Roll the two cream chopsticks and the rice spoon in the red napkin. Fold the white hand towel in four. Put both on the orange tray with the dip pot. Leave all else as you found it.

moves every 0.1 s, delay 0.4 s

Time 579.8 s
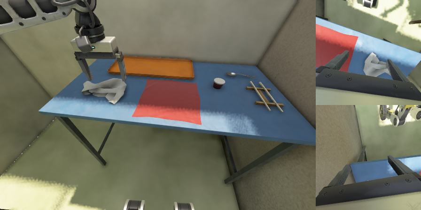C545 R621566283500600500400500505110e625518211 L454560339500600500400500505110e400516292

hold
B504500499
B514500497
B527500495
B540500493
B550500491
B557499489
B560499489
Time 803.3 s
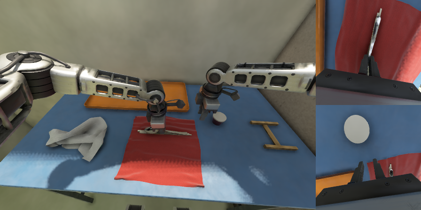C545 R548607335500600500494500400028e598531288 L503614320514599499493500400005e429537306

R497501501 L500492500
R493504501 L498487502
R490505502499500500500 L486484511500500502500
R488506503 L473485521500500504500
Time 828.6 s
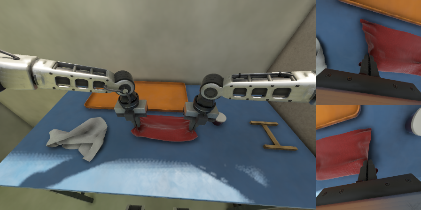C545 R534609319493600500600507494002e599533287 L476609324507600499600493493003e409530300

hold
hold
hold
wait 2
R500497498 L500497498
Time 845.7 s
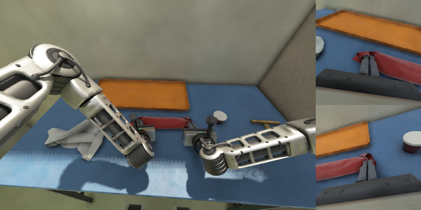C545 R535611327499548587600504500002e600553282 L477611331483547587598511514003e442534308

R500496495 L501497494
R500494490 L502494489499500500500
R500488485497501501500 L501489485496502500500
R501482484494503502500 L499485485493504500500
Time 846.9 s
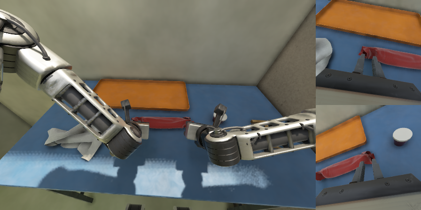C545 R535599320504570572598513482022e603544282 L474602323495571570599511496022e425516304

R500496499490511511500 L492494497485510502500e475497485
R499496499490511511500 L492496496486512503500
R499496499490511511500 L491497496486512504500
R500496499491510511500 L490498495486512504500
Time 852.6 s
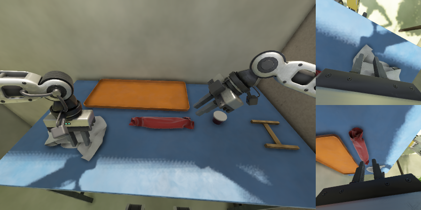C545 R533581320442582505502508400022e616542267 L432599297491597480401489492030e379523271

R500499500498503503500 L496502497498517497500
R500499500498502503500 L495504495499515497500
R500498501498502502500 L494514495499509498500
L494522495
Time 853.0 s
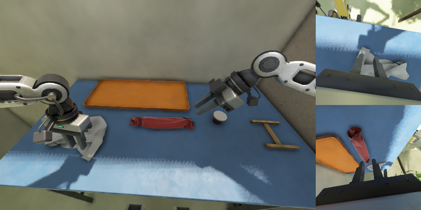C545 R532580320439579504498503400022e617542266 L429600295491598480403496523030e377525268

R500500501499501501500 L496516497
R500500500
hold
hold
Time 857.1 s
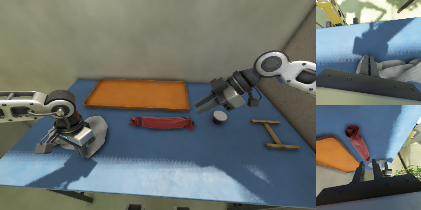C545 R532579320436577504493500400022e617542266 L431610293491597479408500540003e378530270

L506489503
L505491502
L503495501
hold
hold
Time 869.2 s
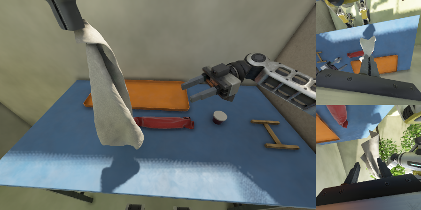C545 R520559318407526473528500404050e609553273 L470512295500600500412500547003e406484277

R501499502500499500500 L500501498500514500500
R501499502500499500500 L500501498500511500500
L500500500500506500500e500499499
hold
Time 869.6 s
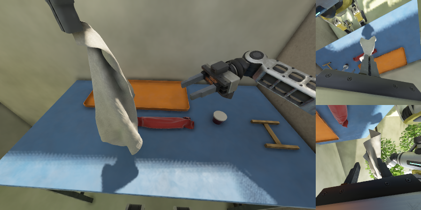C545 R520558320408526471531500405050e607552275 L469512294500600500430500572003e405487279

hold
L500500499500500500500
hold
L500500500
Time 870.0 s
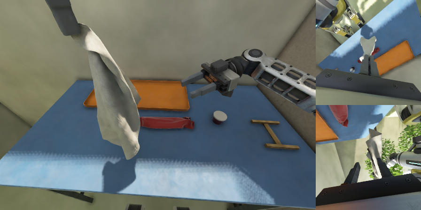C545 R520558321408526470531500405050e607552276 L469513294500600500441500581003e405487279

hold
hold
hold
hold
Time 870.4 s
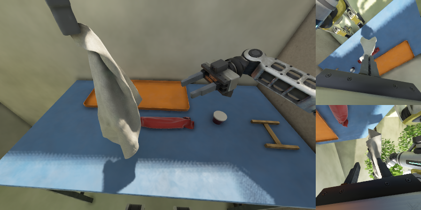C545 R520558321408526470531500405050e607552276 L469513294500600500441500581003e405487279

hold
hold
hold
hold
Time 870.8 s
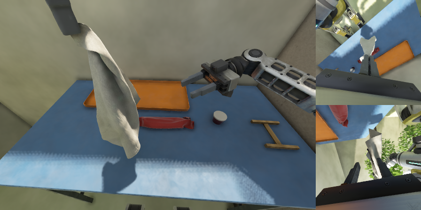C545 R520558321408526470531500405050e607552276 L469513294500600500441500581003e405487279

hold
hold
hold
hold
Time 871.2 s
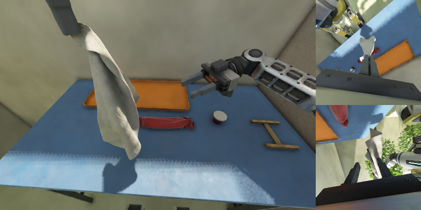C545 R520558321408526470531500405050e607552276 L469513294500600500441500581003e405487279

hold
hold
hold
hold
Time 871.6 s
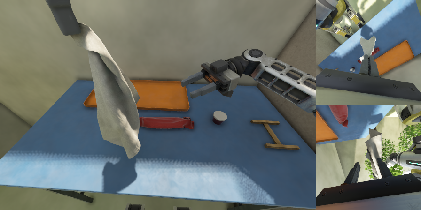C545 R520558321408526470531500405050e607552276 L469513294500600500441500581003e405487279

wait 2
R493500499501496501490
R485500499503491502500
R479500499504487503500
R476500499505485503500
R475501499506484503500
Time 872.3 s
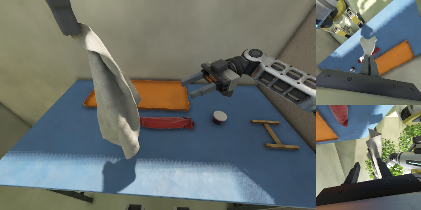C545 R520558321409526469532500405050e606553277 L469513294500600500441500581003e405487279

R475501499506484504500
R475500499505484504500e463495522
R475501499505484504500
R475501498505484504500
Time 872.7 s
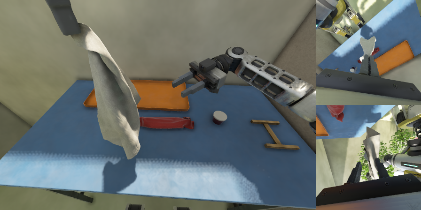C545 R510558320416525452551508414040e593554287 L469513294500600500441500580003e405487279

R476502497505485503500
R478502494505488503500
R480503491503491502500
R483505488
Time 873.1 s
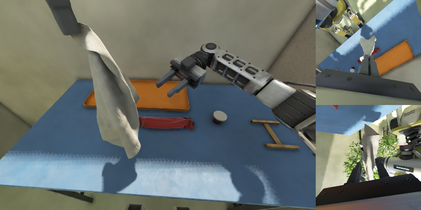C545 R499558320428524434570518431040e575552296 L469513294500600500441500581003e405487279

R485505485501499500500
R488505486e504505498
R491504489e503503499
R495502494
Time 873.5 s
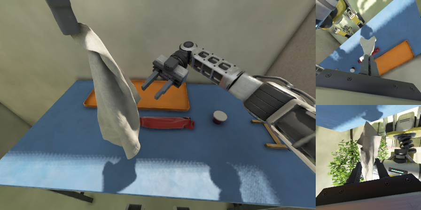C545 R491559317439526425579524444040e564551299 L469513294500600500441500581003e405487279

hold
hold
hold
hold
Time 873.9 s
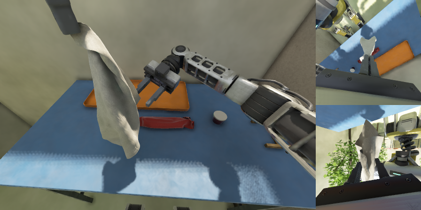C545 R485561311440526425580525445040e565554298 L469512294500600500441500580003e405487279

R498500500
R495501500
R495501500
hold
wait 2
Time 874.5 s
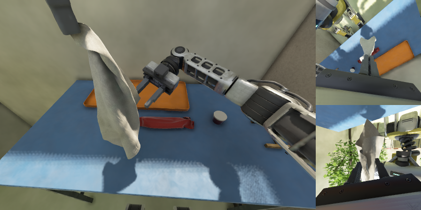C545 R484561311440526425580525445040e564554298 L469512294500600500441500581003e405487279

R500500500499500499460
R500500500498501498500
R500500500499500500500
R501500500501500502500
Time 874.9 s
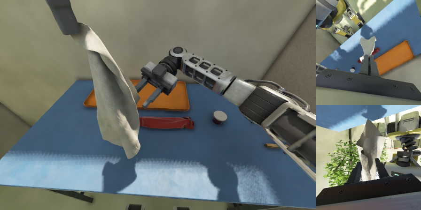C545 R483562311440526425580525445040e563554298 L469512294500600500441500581003e405487279

hold
R500500500501500500500
hold
hold
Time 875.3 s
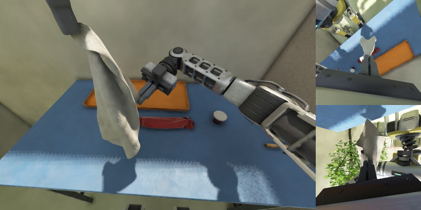C545 R483562311440526425580524445002e564554298 L469512294500600500441500581003e405487279

R504496499501503497500 L500501500
R508492498502507494500 L501502500
R511490497502510492500 L501502500500499500500
R513488496503512490500 L501503500500498500500
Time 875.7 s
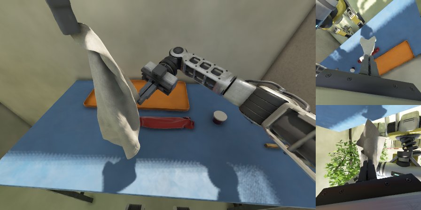C545 R483562311440526425580525445002e564554298 L469512294500600500441500581003e405487279

R514487496503513489500e534482494 L500503500500498500500
R515487496503512489500 L500503499
R515487496503512489500 L500503500500499500500
R515487496503513489500 L500503500500498500500
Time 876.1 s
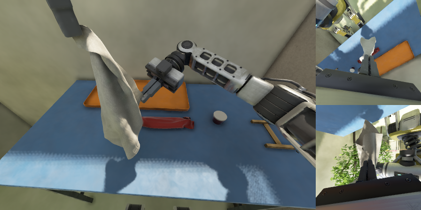C545 R487558310434535433575519436002e572552297 L470513294500600500440500580003e405487279

R515487496503513489500 L501503500500498500500
R515486496503512489500 L501503500500498500500
R514486496503512489500 L501504500
R513486496503513489500 L501504500500499500500
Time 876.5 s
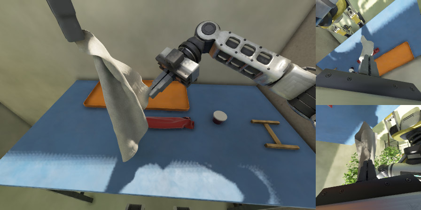C545 R494551308429551451561510422002e589542293 L470515294500600500438500578003e405487279

R513486496503513489500 L501504500500498500500
R514486496503512489500 L501504500500498500500
R513485496503512488500 L501505501500497500500
R513484495503511487500e505470492 L501506501500496500500
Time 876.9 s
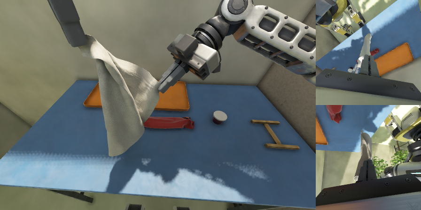C545 R500546306431563465548505413002e595535290 L470516294500600500436500577003e404488280

R513482494502509486500 L501507500500494500500
R513480493501508485500 L502507500500492500500
R512480493501508485500 L503507501500491500500
R512480493502508485500 L503508501500490500500
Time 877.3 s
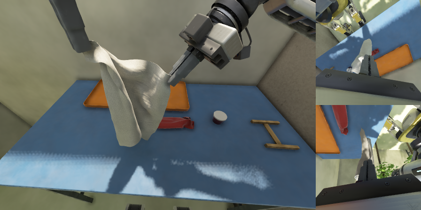C545 R506539304438577481532502405002e600525286 L471518294500600500433500574003e404488280

R511479493502508485500 L503509500500490500500
R510478493501508485500 L503509500500491500500e500498498
R510478492501508484500 L503509501500491500500e501497498
R510478492501508484500 L503509501500490500500
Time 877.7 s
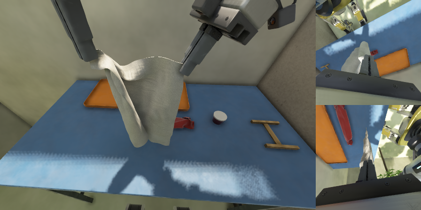C545 R512530301458590492517499402002e598509283 L472522294500600500423500564003e404489280

R509478492501508485500 L503509501500490500500
R509478492501507486500e483474491 L503509501500491500500
R508481494501506487500e486474487 L503508500500493500500
R506485495501505490500e489477487 L502506500500494500500
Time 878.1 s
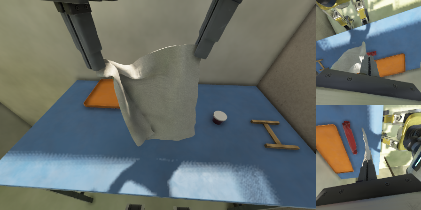C545 R517520298480598497505498400002e591496282 L473527295500600500414500551003e405488280

R504492497500503495500e495487491
R501498499500501499500
hold
hold
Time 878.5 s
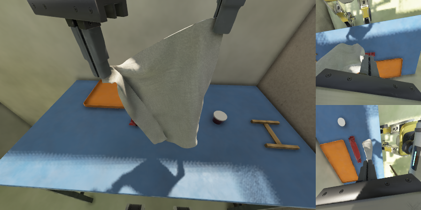C545 R520511295499600500495500400002e585485277 L474530295500600500409500541003e405488280

R500500500
hold
hold
hold
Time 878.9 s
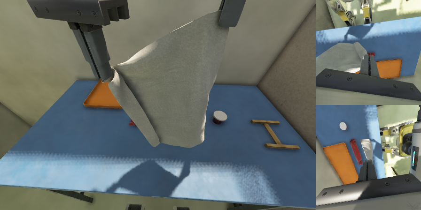C545 R520511294500600500494500400002e584484276 L474530295500600500409500540003e405488280

R500499500 L500499500500500500540
L499498501500499500540
L492497504500495500540
R501501500 L484496507500491499516
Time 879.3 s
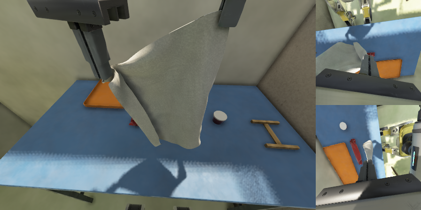C545 R520511294500600500494500400002e584484276 L474530295500600500409500541003e405488280

R502500500 L487500506498488496500
R503500500 L495505504496487493500
R503500500 L500507503495486491500e486509495
R503499500e502496495 L500507503494486490500e486509494
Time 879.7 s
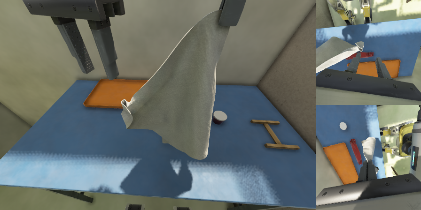C545 R521511294500600500494500400002e584484276 L471529296500600500406501534050e402489279

R503499500e502494492 L500507502494486490500
R503499500e502495493 L500508503495486490500
R503500500 L501508503495486490500
R503500500 L501509504495486490500
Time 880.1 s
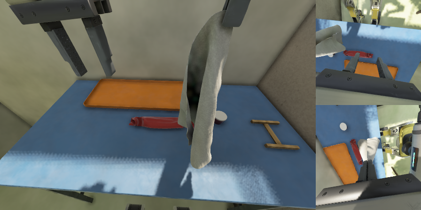C545 R522511294500600500494500400002e585484275 L470531298512599495402513515050e398492277

R503499500 L500510504495487490500
R503499499 L500510504495487490500
R503499499 L501510504494486490500
R503499500 L502510505494486490500
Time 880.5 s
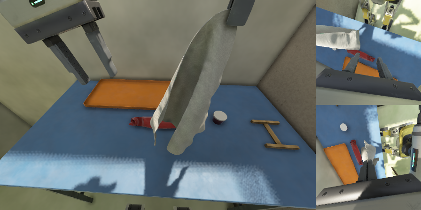C545 R523510294500600500494500400002e587482273 L470535299531595491405530490050e390499274

R503499500 L502510505495486490500
R503500500 L502511505495486490500
R503500500 L502511504494487491500
R503499500 L502511504493488491500
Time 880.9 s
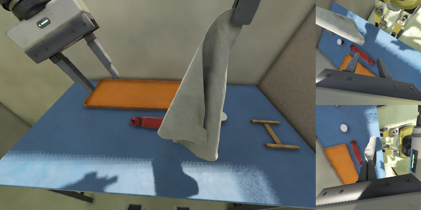C545 R524510294500600500494500400002e587483273 L470539301545589491414541470050e385505272

R503499500 L503511504490490491500
R502499500 L503511503487492492500e496508498
R503500500 L503512502486493492500e499506500
R503500499 L504512502486494492500
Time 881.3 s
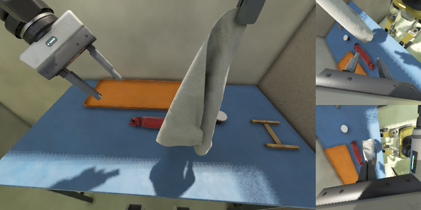C545 R526510294500600500494500400002e589483272 L471544303561579494431549447050e379513267

R503500499 L505512502485494492500
R503499500 L505512503485494493500
R503499500 L505512503485494493500
R503499500 L506512502485493492500
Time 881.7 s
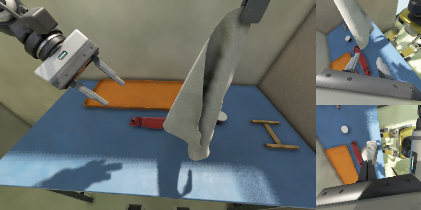C545 R527510294500600500494500400002e589483272 L473550304571569486443544430050e378517267

R503500500 L506513502486493492500
R503500500 L506512503486494492500
R503499500 L506512503485494492500
R503499500 L506512503485494492500
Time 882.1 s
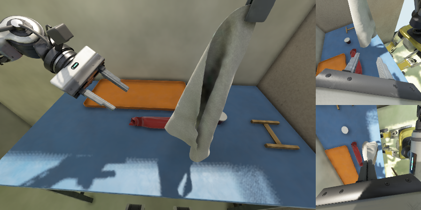C545 R528509294500600500494500400002e590484271 L476555305580556478455532416050e378521269

R502499500 L505512503486493493500
R502499500 L505511504486493493500
R502499500 L504510503488495493500
R502500500 L503508502491496495500
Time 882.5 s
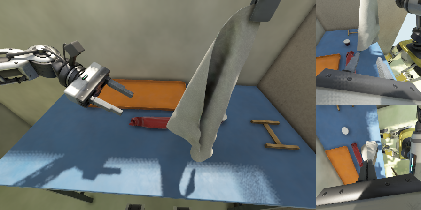C545 R530509294500600500494500400002e591484271 L478560307588540475467516407050e378527271

L502504501495498498500
hold
L500500500500500500500
hold
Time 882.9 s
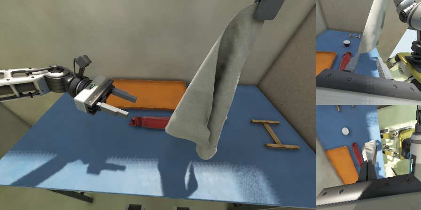C545 R531509294500600500494500400002e592484271 L480565308593527477476501403050e379532272

hold
hold
hold
hold
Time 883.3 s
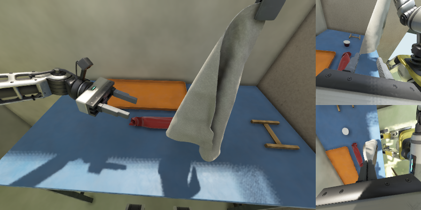C545 R531509294500600500494500400002e592484271 L480565308594526477476500403050e379532272

hold
hold
hold
hold
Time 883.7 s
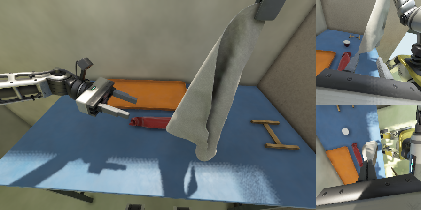C545 R531509294500600500494500400002e592484271 L480565308594526477476500403050e379532272

hold
hold
hold
hold
